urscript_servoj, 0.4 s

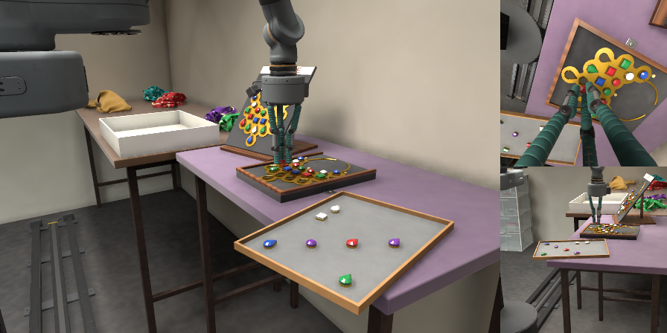R joints 4 -18 57 98 -7 30 28, 590 82 71, -2 0 -100, 38 92 -1, 16. Torso joints 840. Camera 98 -652 325, 46 84 -30, 87 -49 -3
servoj([0.0781, -0.3198, 1.0019, 1.7073, -0.1196, 0.5215, 0.4882])
rq_move(222)
set_torso([0.840])

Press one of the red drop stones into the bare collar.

servoj([-0.0450, -0.3037, 1.0647, 1.5559, -0.1368, 0.6161, 0.6805])
rq_move(237)
